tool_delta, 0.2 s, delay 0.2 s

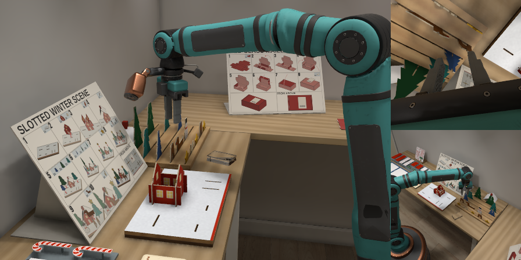R -70 401 1260, 0 100 -1, 54 -1 -84, 40. Base. Camera 548, 0 33 94, 100 0 0

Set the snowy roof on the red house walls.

R505386500500500458500 B500500500
